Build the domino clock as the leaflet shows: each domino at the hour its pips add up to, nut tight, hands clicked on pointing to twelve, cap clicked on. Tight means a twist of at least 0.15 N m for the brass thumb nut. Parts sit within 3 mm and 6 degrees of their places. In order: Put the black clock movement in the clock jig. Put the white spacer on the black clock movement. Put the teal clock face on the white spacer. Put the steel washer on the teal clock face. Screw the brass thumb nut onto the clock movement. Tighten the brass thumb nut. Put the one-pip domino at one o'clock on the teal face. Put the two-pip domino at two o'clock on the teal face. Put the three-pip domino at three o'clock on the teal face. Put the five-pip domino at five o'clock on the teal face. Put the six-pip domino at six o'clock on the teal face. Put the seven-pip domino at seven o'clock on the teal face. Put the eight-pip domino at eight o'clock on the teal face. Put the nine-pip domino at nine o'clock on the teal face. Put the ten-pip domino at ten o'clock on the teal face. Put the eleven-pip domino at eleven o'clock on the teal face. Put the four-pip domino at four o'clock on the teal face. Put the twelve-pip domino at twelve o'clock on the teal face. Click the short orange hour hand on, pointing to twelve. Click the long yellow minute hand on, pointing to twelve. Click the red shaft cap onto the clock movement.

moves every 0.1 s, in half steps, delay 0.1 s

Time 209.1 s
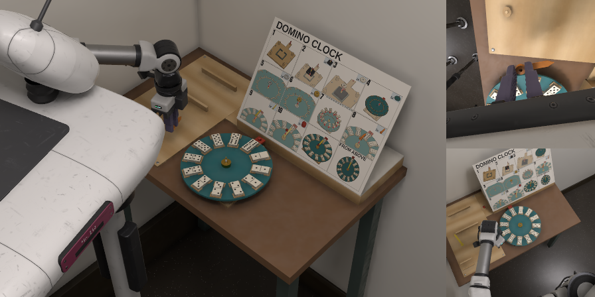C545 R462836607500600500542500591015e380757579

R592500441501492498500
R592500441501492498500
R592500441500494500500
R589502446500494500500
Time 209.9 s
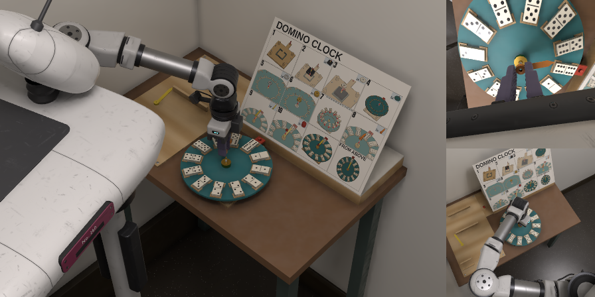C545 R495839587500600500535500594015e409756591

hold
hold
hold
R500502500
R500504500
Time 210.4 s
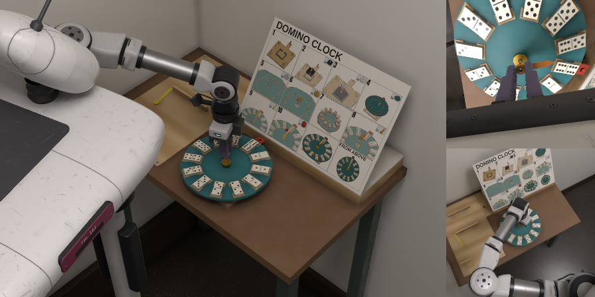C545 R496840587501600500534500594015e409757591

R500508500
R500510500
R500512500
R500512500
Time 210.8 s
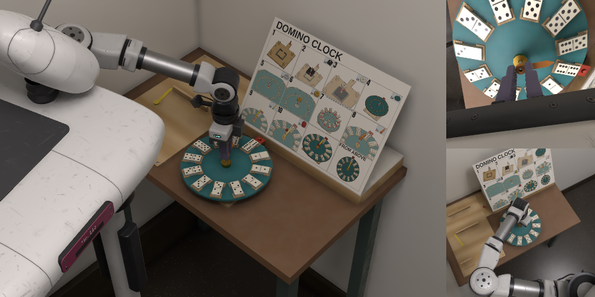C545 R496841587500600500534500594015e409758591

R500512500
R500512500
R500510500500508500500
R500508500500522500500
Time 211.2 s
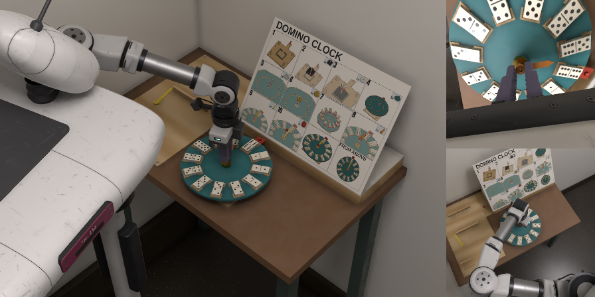C545 R496843587500600500534500594015e410759592

R500504500500534500500
R500504500500540500500
R500504500500540500500
R500504500500540500500
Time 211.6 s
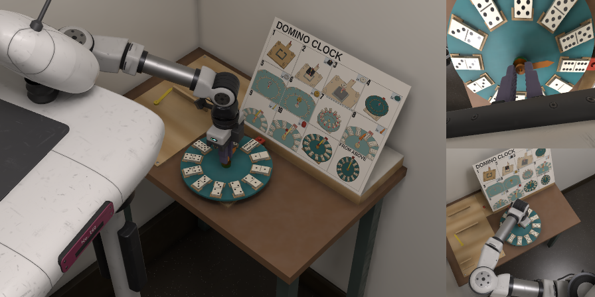C545 R496844587500600500552500585015e410760592

R500502500500530500500
R500504500500516500500
hold
hold
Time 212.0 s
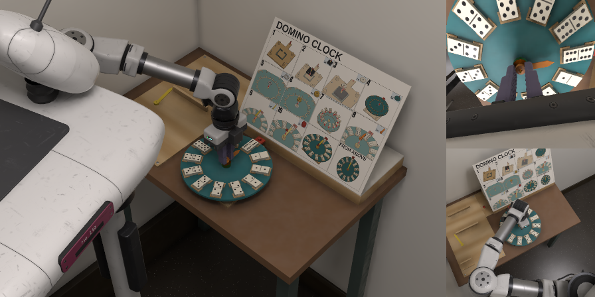C545 R496845587500600500569500573015e410761592

hold
R500502500
R500506500
R500510500
R500514500
R500518500
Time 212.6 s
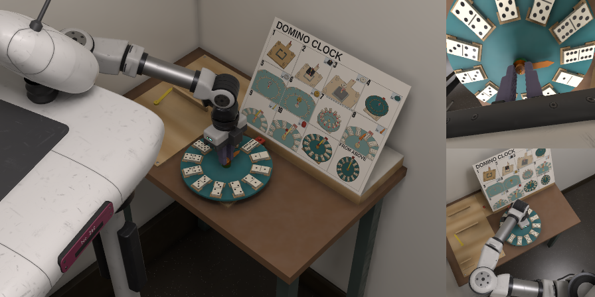C545 R496846587501600500569499573015e410762592

R500524500
hold
R502502501
R500502500
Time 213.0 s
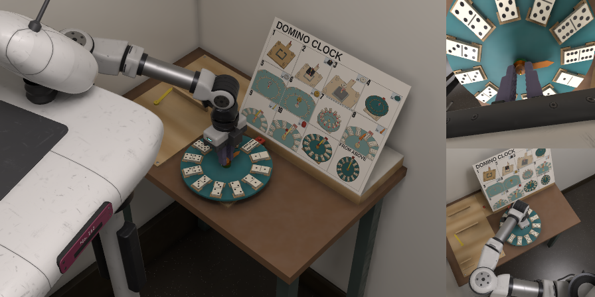C545 R495846587501600501569499573015e410762593

hold
hold
hold
hold
R500500500
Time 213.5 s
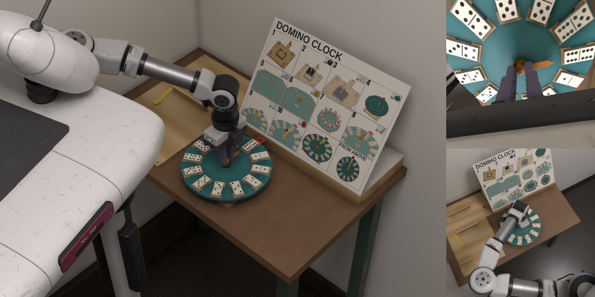C545 R496846587501600500569500573015e410762592

hold
hold
hold
R500500500500500500510
R500500500500500500508
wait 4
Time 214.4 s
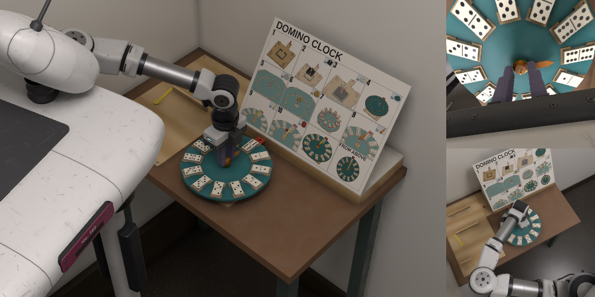C545 R495846587501600500569499573023e409761592

hold
R499490502
R496470507499500502503
R481458527499498502500
R462458553500496500500
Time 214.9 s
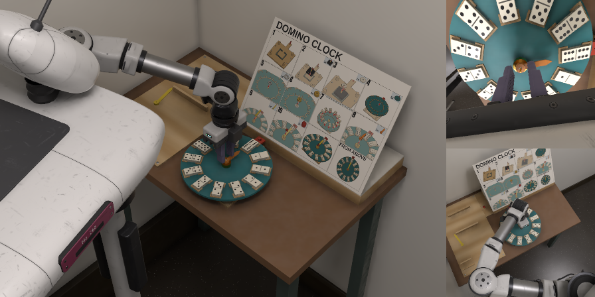C545 R495842588500600500569500573023e409760592

R447472575500494500500
R439486586500492500500
R435498591500492500500
R435502593500492500500
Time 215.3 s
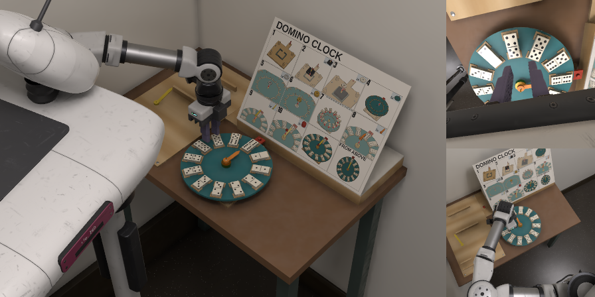C545 R484837603500600500565500576026e399758589

R435502591500492500500
R437500591502492501500
R437500591502492501500
R435500591500492500500
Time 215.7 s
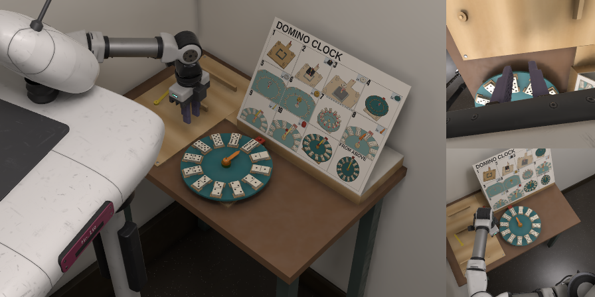C545 R471837621500600500561500579026e391760586

R435500591500492500500
R435500591500492500500
R437500591502492501500
R437502591502492501500
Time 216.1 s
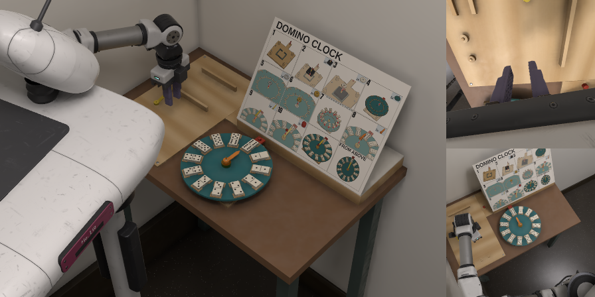C545 R457837639501600499556500583026e387763585

R442518584502492501500
R449540574
R465556550500496500500
R483558526
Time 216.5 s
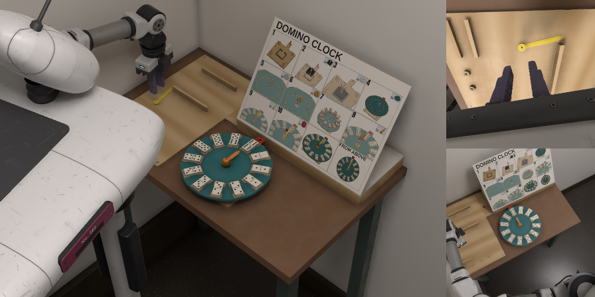C545 R446842655500600500553500585026e389768586

R498542508
R500520500
R501504498502500501500
hold
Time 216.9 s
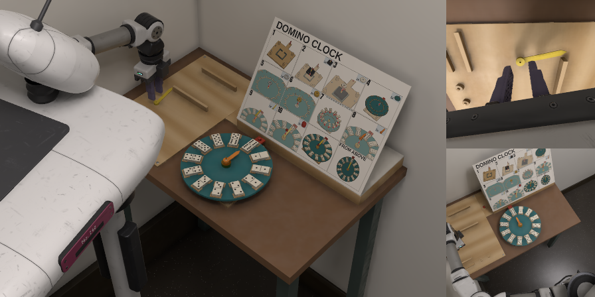C545 R444849656500600500552500585026e390773588

hold
R500514500
R500526500
R500534500
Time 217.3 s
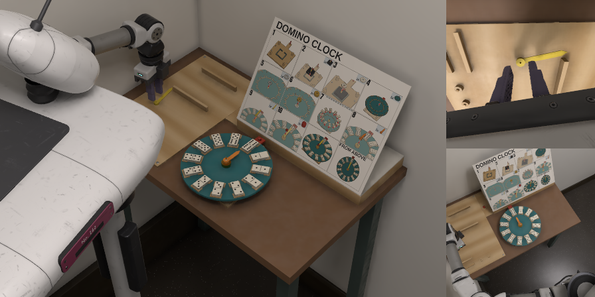C545 R444851656500600500552500585026e390773587

R499530502
R500522500
R500512500
R500504500
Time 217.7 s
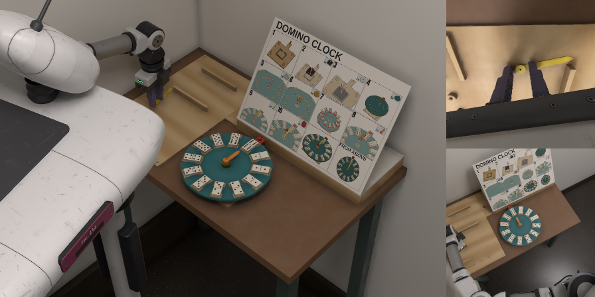C545 R444856656500600500552500585026e390776588

hold
R500500500500500500474
hold
hold
hold
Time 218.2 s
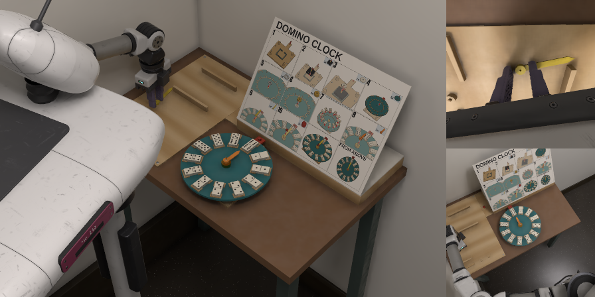C545 R444857656500600500552500585022e390777588

hold
hold
R500496500
R500478500
R503454499
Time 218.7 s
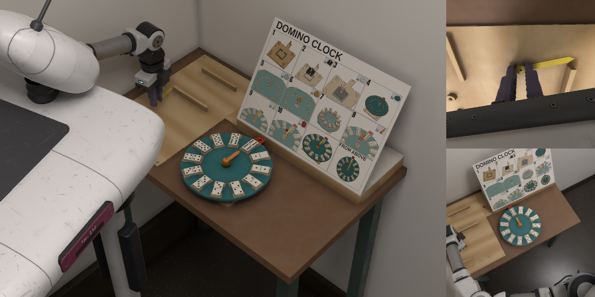C545 R444856656500600500552500585015e390777588

R504422493
R512406483
R530420457500496500500
R550452430499494502500
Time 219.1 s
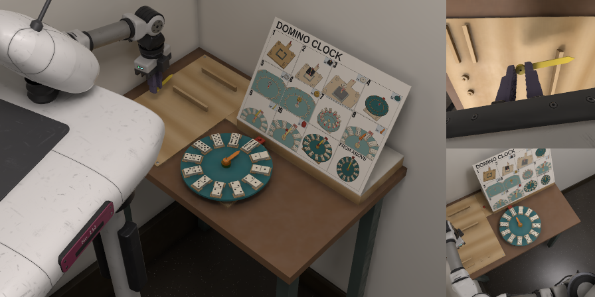C545 R446840654500600501552499585015e389769587

R562480411499492502500
R565494407498492499500
R568500404498492499500
R568500404498492499500
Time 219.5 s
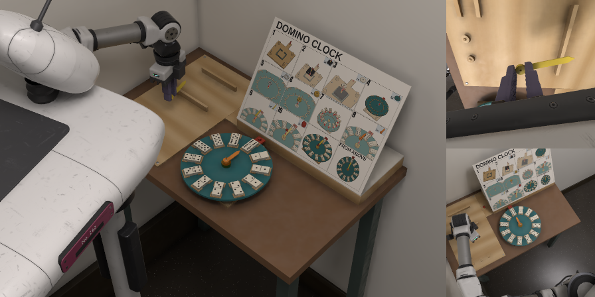C545 R459837637500600500547500588015e388762585

R568500404500492500500
R566500406500492500500
R566500404498494499500
R568500404498492499500
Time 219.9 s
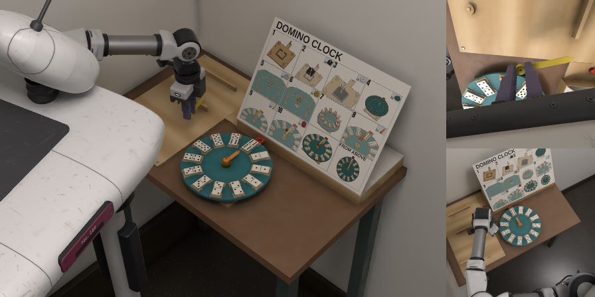C545 R473836618499600501542500591015e391759585

R568502404498492499500
R568500406500492500500
R566500406501494498500
R562502411501494498500
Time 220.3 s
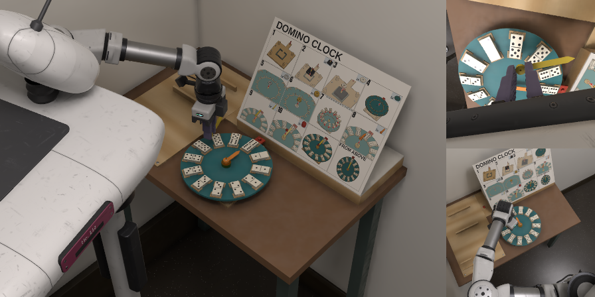C545 R487836599499600500537500593015e399756588

R547512431498494499500
R530522457
R514520483
hold
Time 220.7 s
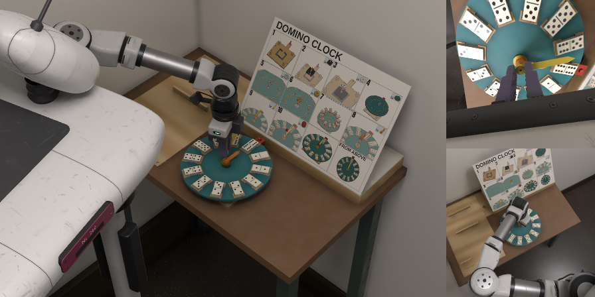C545 R495839587500600500534500594015e409755591

R500500500
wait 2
R499502502
R497504501
R498508499
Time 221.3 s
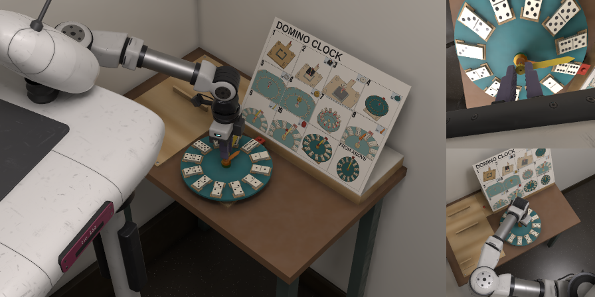C545 R496840587500600500534500594015e410756591

R500510500
R500508500500508500500
R500506500500522500500
R500504500500534500500
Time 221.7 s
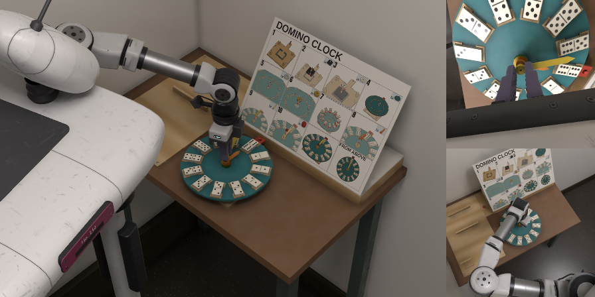C545 R495841587500600500536500593015e410757591

R500502500500538500500
R500502500500538500500
R500502500500538500500
R500504500500532500500
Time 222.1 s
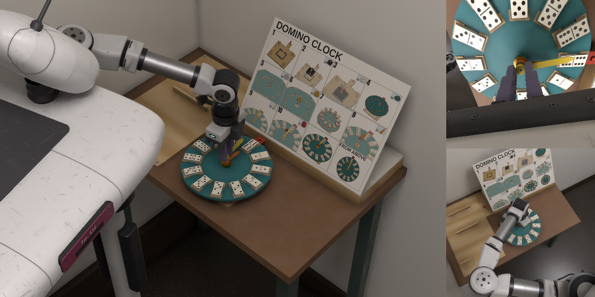C545 R495842587500600500558500582015e410758592

R500508500
R500510500
hold
R500502500
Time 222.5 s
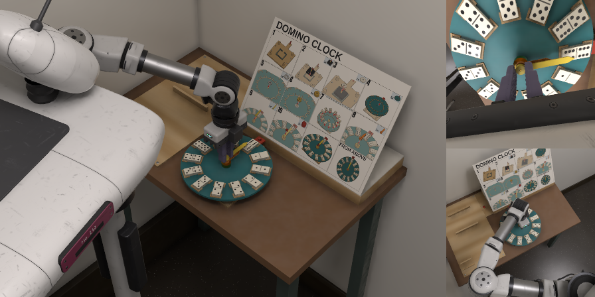C545 R495843587500600500569500573015e410760592

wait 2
R500502500
R500506500
R500510500
R500516500
R500520500
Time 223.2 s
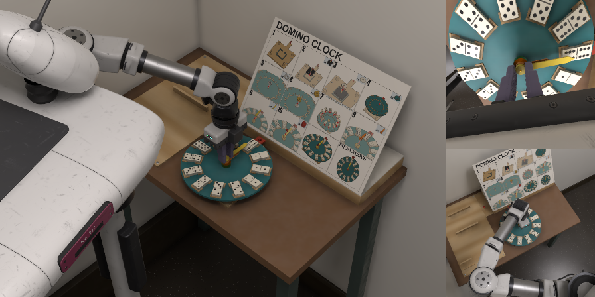C545 R495844587500600500568500573015e410760592

R500524500
hold
R502502501500500500500
R500502500
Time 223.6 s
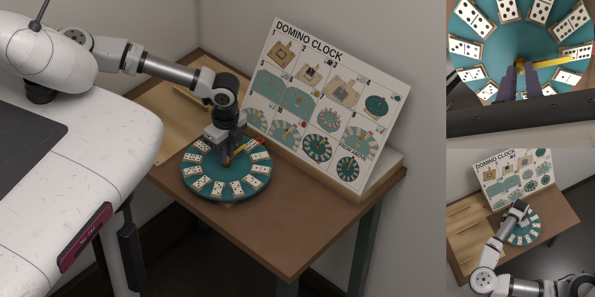C545 R495844587500600501568499573015e410760592

hold
hold
hold
hold
R500502500499500502511
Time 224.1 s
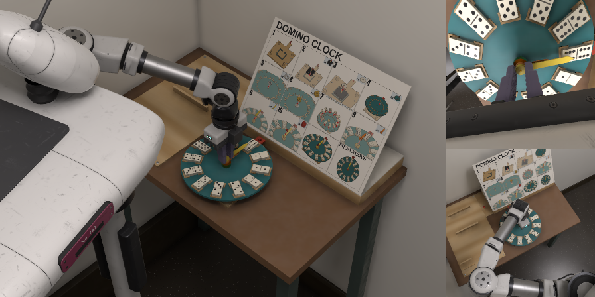C545 R496844587500600501568499573015e410760592

hold
hold
hold
R500502500
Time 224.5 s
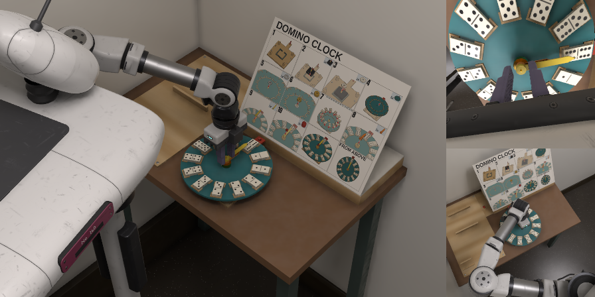C545 R495844587500600500568500573026e410760592

R500484500
R499464504499500497500
R492458531494496492500
R481470565489490482500
R475488593483484476500
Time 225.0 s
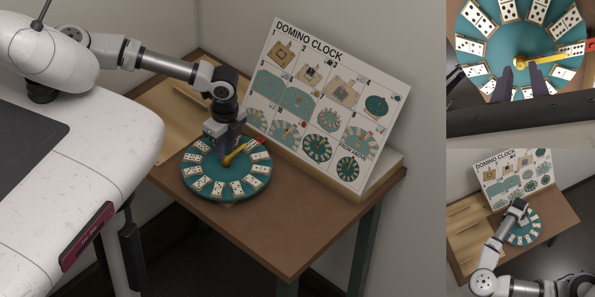C545 R495839589502600499568499574026e407758591

R471500604479482472500
R474506607479482472500
R474510607479484472500
R484512608481484475500
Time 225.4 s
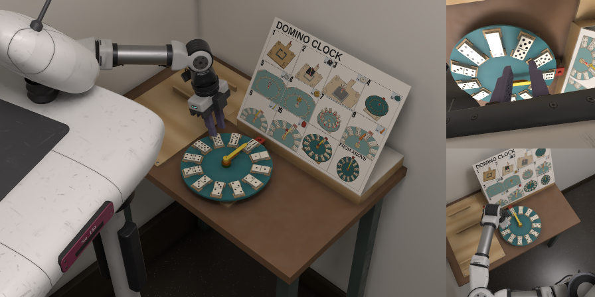C545 R489837608521597488558498581026e393768588

R501516609483486480500
R528522603488490486500
R551530596492494491500
R567534586
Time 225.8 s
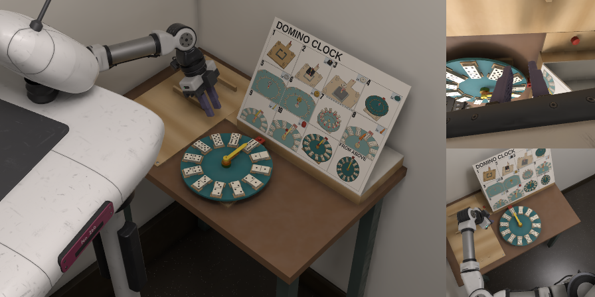C545 R488840630536591479550500586026e395780590

R575534581
R568528564
R556522549
R533512529
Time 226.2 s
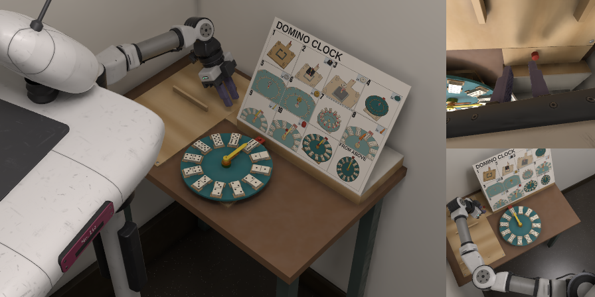C545 R501847646538590478550501587026e416787596

hold
hold
hold
hold
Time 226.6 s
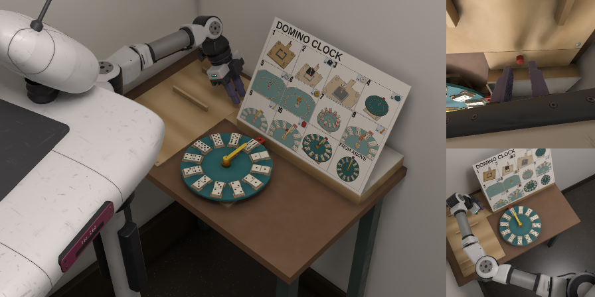C545 R505849650538590478549500587026e423788596

R508512496
R513526494
R516536490
R513534492
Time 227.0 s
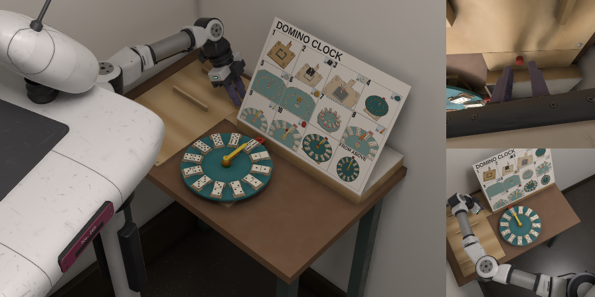C545 R506851649538590479549500587026e424789596

R511522493
R506512496
hold
hold
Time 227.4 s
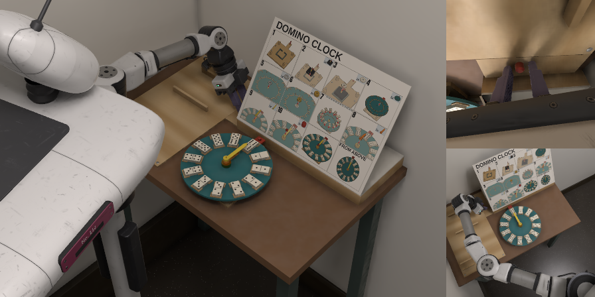C545 R509856648538590479549500587026e425791596

R500498500501500498474
hold
hold
hold
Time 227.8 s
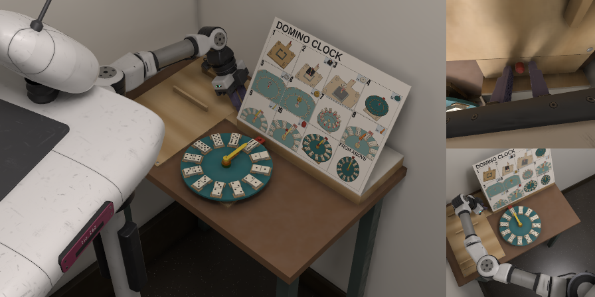C545 R508856648538590479549499587021e425791596

hold
hold
R499498502
R494480504
R487458502
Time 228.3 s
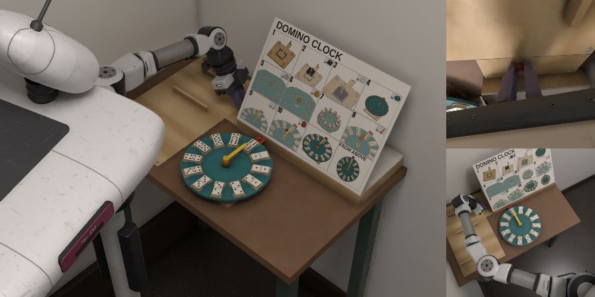C545 R508855648539590479549499587013e425791596

R467440485
R448438465
R432450445
R424464428
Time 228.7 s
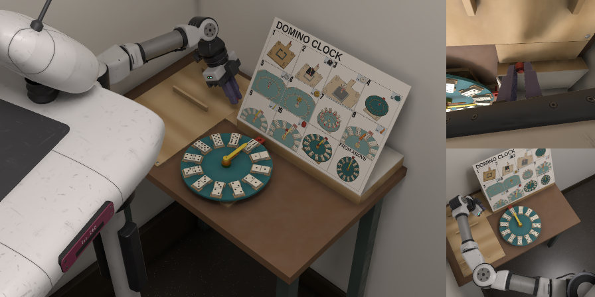C545 R501844644539590480549499587013e416786596

R425474413
R433476407
R451482398
R470486392e434478469
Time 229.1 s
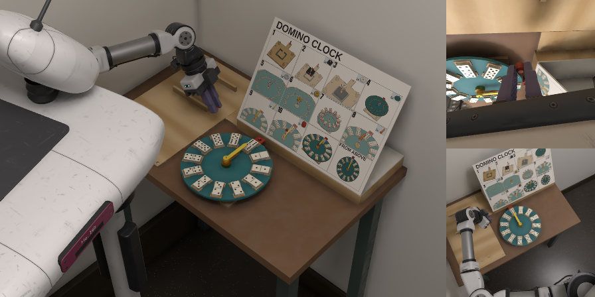C545 R488839627539590480549499587013e393781590

R495490385
R512494384
R522500385
R526502393
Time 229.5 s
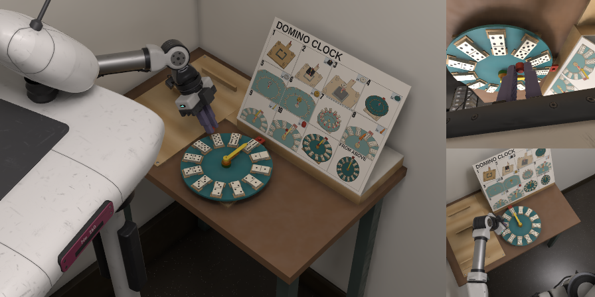C545 R487837604539590479549499587013e382777584

R531508415
R531512443
R522510471
hold
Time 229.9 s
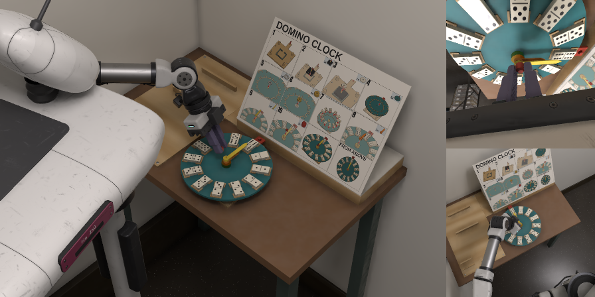C545 R494839589538590479549499587013e383776584

hold
hold
R503500499
R506502496
R509502492
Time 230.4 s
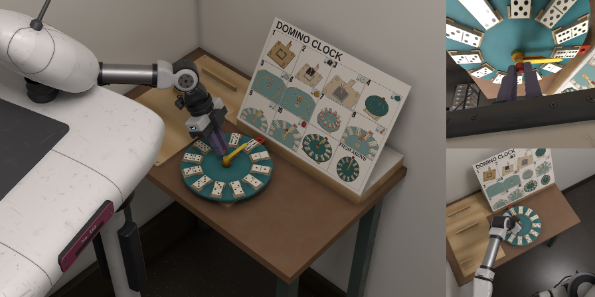C545 R494839588539590479549499587013e384776585

R509502492
R509502492
R506506494
R503508497
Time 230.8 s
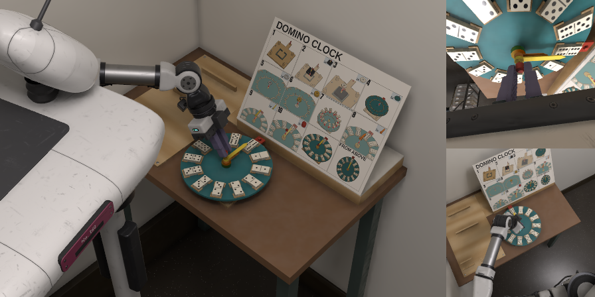C545 R496839587539590479549499587013e385776586

R500512500
hold
R500504500
hold
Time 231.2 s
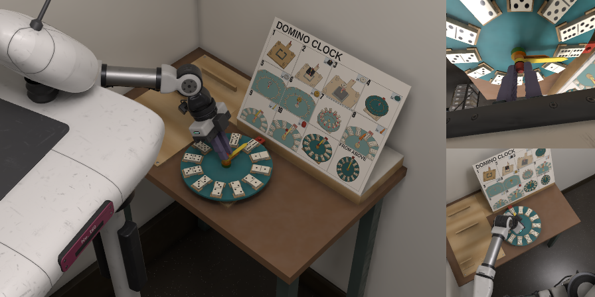C545 R496841586539590479549499587013e386776586

hold
R500502500
R502506501
R503510499
R503516499499500502500
hold
R502502501500500500500
